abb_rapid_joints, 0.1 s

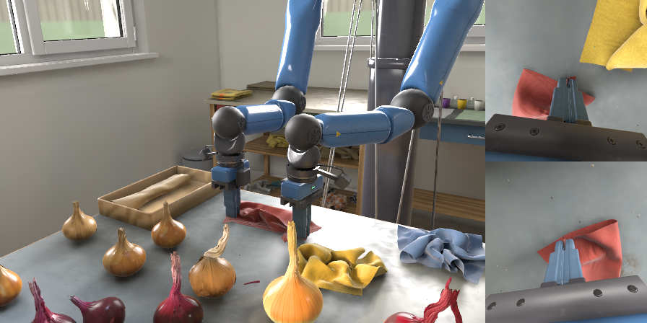R joints -6 15 83 0 -98 -88, 527 -169 14, 0 1 -100, -100 -7 0, 2. L joints -23 21 74 0 -95 -70, 525 23 14, 1 0 -100, 100 -6 1, 2. Torso joints 656. Base. Camera 1262 435 452, -75 -58 -31, -60 80 -3
T_ROB_R: MoveAbsJ [-5.8,15.1,83.0,0.4,-97.9,-88.2], vmax, fine, tool0;
T_ROB_R: g_MoveTo 2.0;
T_ROB_L: MoveAbsJ [-23.4,21.0,74.4,0.1,-95.0,-69.8], vmax, fine, tool0;
T_ROB_L: g_MoveTo 2.1;
Set_torso [655.5];
Set_base [0.0,0.0,0.0];

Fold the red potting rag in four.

T_ROB_R: MoveAbsJ [-5.0,15.1,82.4,0.4,-97.4,-87.1], vmax, fine, tool0;
T_ROB_R: g_MoveTo 3.0;
T_ROB_L: MoveAbsJ [-23.1,21.4,73.4,-0.2,-94.6,-67.6], vmax, fine, tool0;
T_ROB_L: g_MoveTo 3.1;
Set_base [0.0,0.2,0.0];
